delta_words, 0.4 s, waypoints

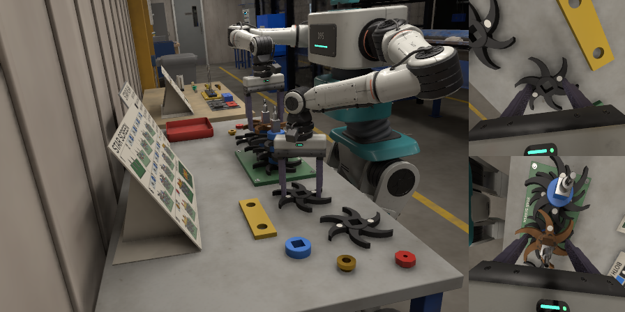R 80 344 1216, 0 100 0, -96 0 -29, 97. L 144 458 894, 0 100 0, -97 0 24, 80. Base. Camera 1272, -3 35 94, 100 8 0

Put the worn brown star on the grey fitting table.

R near 1 close 56 L down 1 tipaway 0 open 17 B500500500
